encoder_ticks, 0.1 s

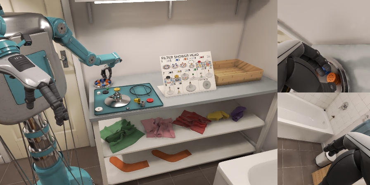R joints 66 32 -34 107 43 -109 39, 524 -216 1229, 0 0 -100, 100 0 0, 96, tips 15 -12 123, 21 106 124, 4 106 125. L joints -1 37 80 45 -27 -89 104, -52 722 841, 0 0 -100, 100 6 0, 23, tips 15 -28 124, 24 -66 125, 6 -66 124. Torso joints 431. Base. Camera 898 -427 1465, -43 77 -47, 88 48 -3
2804,2414,1666,3260,2537,811,2496,96,15,-12,123,21,106,124,4,106,125,2037,2468,2959,2560,1745,1037,3226,23,15,-28,124,24,-66,125,6,-66,124,431,0,0,2048

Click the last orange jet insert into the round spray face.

2804,2414,1666,3260,2537,811,2496,96,15,-12,123,21,106,124,4,106,125,2046,2470,2952,2552,1742,1037,3233,25,15,-27,124,24,-67,125,6,-67,125,431,0,0,2048
